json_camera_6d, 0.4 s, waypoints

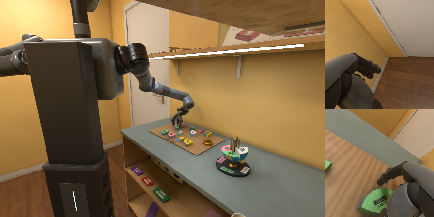R 123 137 1280, 2 98 17, -50 -14 85, 87, tips 17 21 123, 28 96 125, 6 153 101, -17 98 121. L -756 -244 1108, 2 97 25, -6 25 -97, 96, tips 17 13 122, 29 -106 123, 6 -107 125, -18 -107 121. Base. Camera 495, -1 -97 -25
{"right": {"position": [0.123, 0.137, 1.280], "rotation": [-0.866, 0.100, -0.490, -0.500, -0.143, 0.854], "gripper": 0.087, "thumb": [0.017, 0.021, 0.123], "index": [0.028, 0.096, 0.125], "middle": [0.006, 0.153, 0.101], "ring": [-0.017, 0.098, 0.121]}, "left": {"position": [-0.756, -0.244, 1.108], "rotation": [0.998, -0.010, -0.062, -0.057, 0.247, -0.967], "gripper": 0.096, "thumb": [0.017, 0.013, 0.122], "index": [0.029, -0.106, 0.123], "middle": [0.006, -0.107, 0.125], "ring": [-0.018, -0.107, 0.121]}, "base": [0.000, 0.000, 0.000]}

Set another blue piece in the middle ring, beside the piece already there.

{"right": {"position": [0.123, 0.146, 1.282], "rotation": [-0.872, 0.098, -0.480, -0.490, -0.147, 0.860], "gripper": 0.087, "thumb": [0.017, 0.021, 0.123], "index": [0.028, 0.096, 0.125], "middle": [0.006, 0.153, 0.101], "ring": [-0.017, 0.098, 0.121]}, "left": {"position": [-0.756, -0.244, 1.108], "rotation": [0.998, -0.016, -0.060, -0.054, 0.247, -0.968], "gripper": 0.096, "thumb": [0.017, 0.013, 0.122], "index": [0.029, -0.106, 0.123], "middle": [0.006, -0.107, 0.125], "ring": [-0.018, -0.107, 0.121]}, "base": [0.000, 0.000, 0.001]}
